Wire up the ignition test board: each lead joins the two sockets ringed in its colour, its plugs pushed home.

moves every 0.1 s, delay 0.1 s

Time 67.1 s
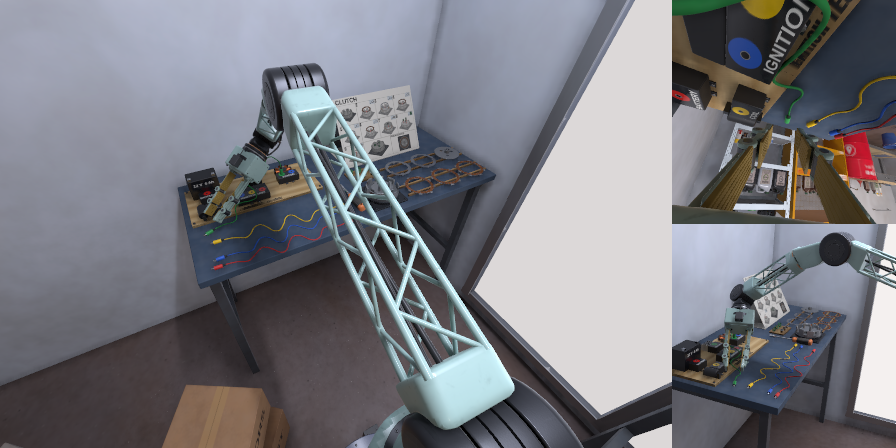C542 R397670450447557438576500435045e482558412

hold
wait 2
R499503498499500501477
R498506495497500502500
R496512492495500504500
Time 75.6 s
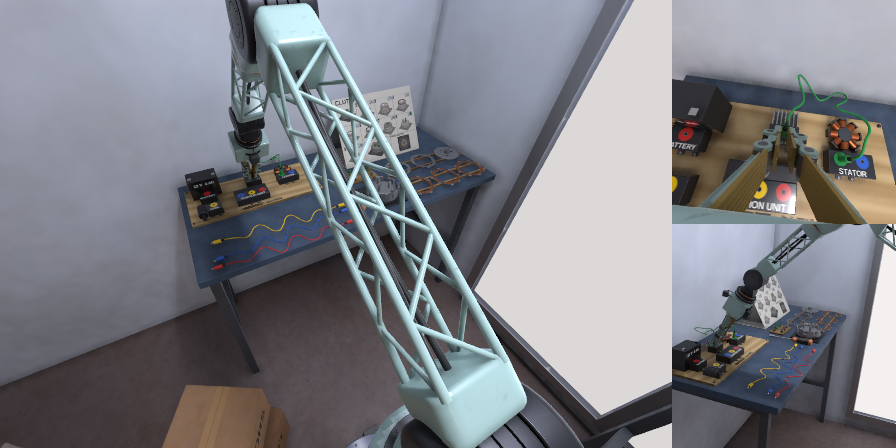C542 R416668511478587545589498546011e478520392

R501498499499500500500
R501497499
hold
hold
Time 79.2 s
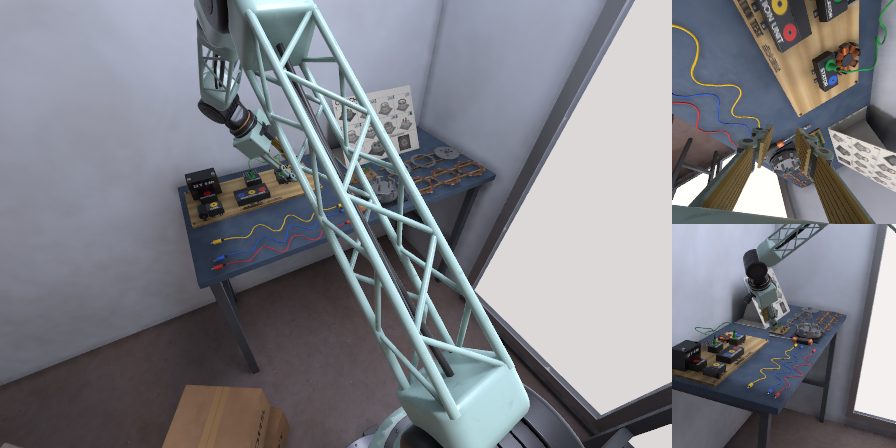C542 R468648481555579527504465594045e472509380

R527511490495490483500
R527513491495490483500
R527514491495490483500
R526516492495490482500
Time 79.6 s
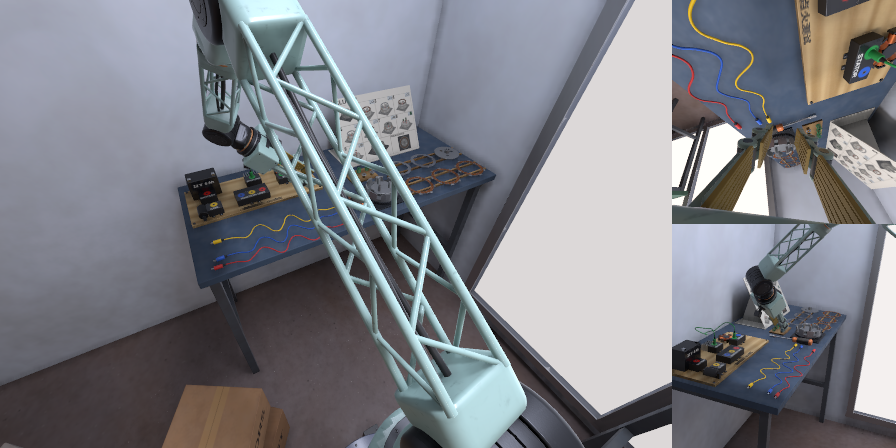C542 R480653477567567532482473595045e469513381

R525517493495490482500
R523519494495490483500
R521520495496490483500
R520522496496490484500
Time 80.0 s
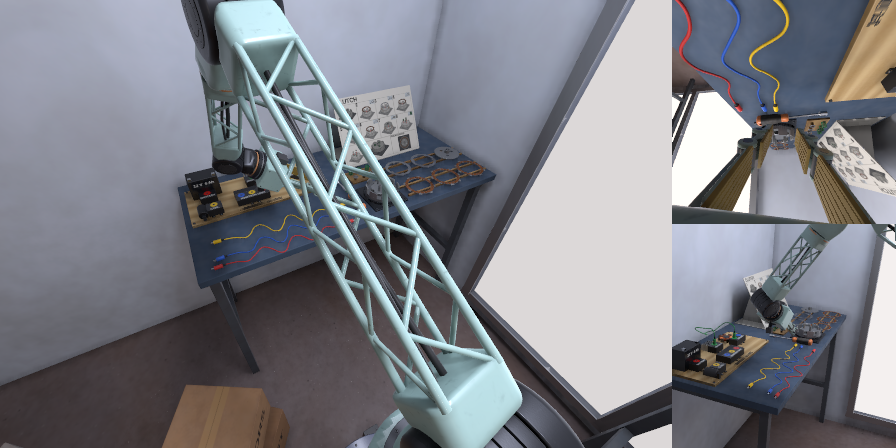C542 R490660474576552538463486592045e464522385

R516524498496491486500
R514522499497493489500
R508516500498496493500
R505510501499498496500
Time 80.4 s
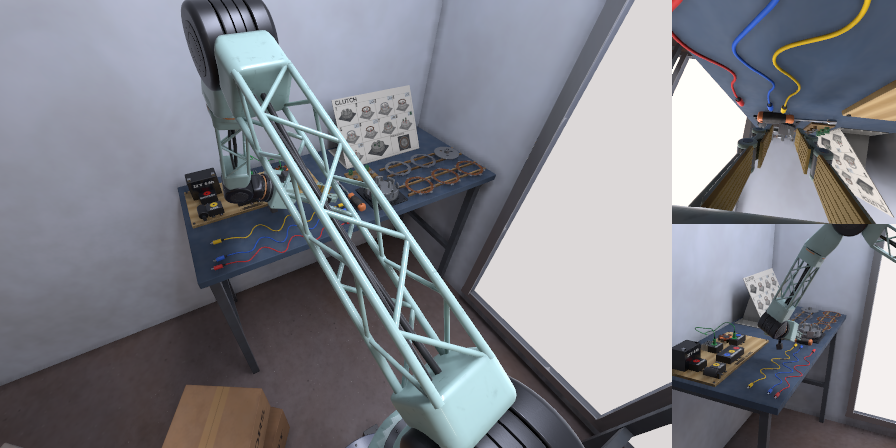C542 R497669473579540545451499587045e461532389

hold
R501503500
hold
R500501500
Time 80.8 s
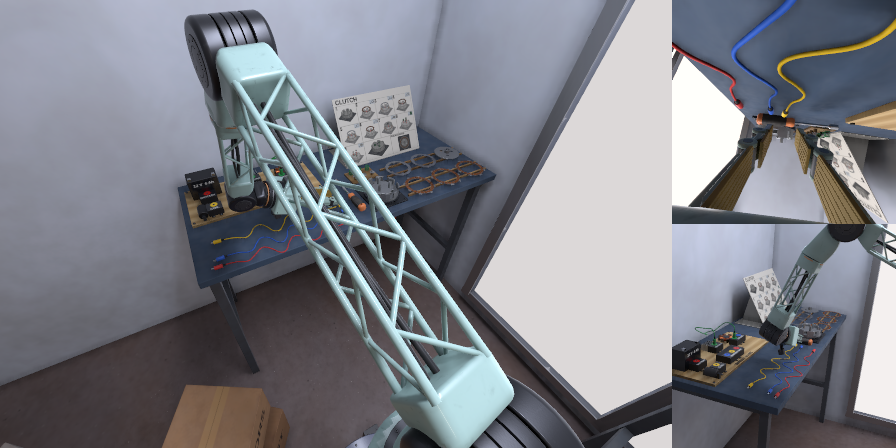C542 R497671474580539546450500587045e461533390

hold
hold
hold
R502503501500501500477
R505506503500503500500
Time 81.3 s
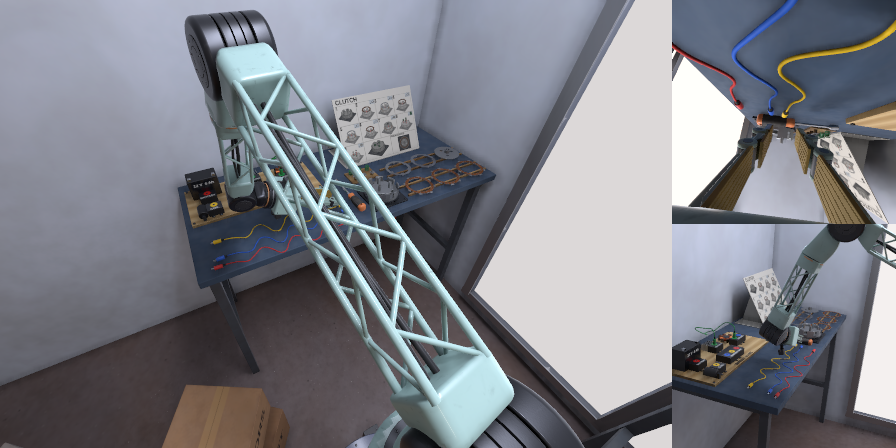C542 R498671474580539545451500587045e461534390

R508512505500504500500
R510514506500505500500
R510515505500504500500
R508513504
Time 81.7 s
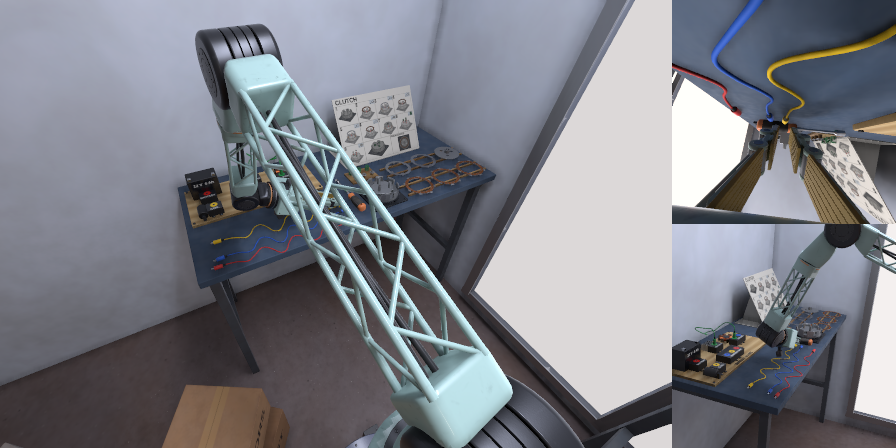C542 R501677476583539540457500590022e462540394

R506511503
R504510502
R503508501
R501505501500500501500
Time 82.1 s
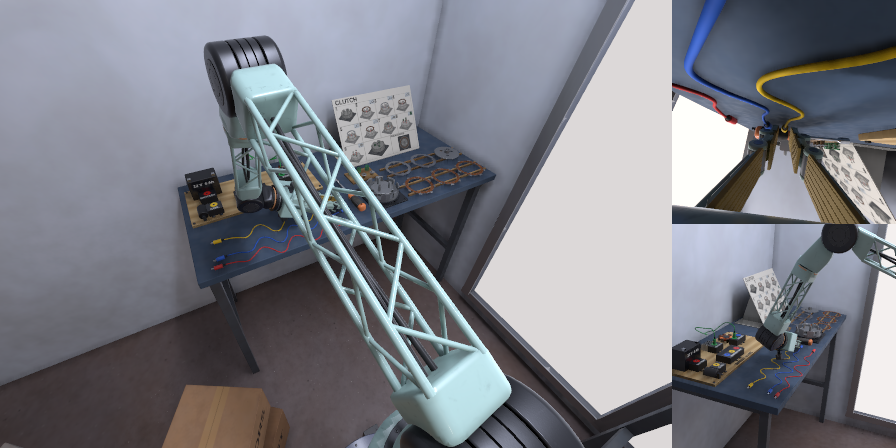C542 R503681477583539539457500590022e463544397

hold
hold
R500502500500500500490
R501502500500500500490
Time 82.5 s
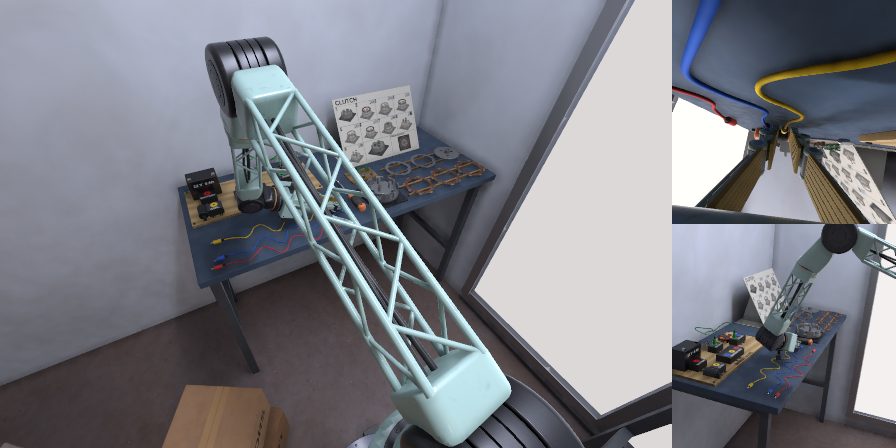C542 R503681477583539539457500591022e463544397

R501502500500500500490
R501502500500500501481
R500502500
hold
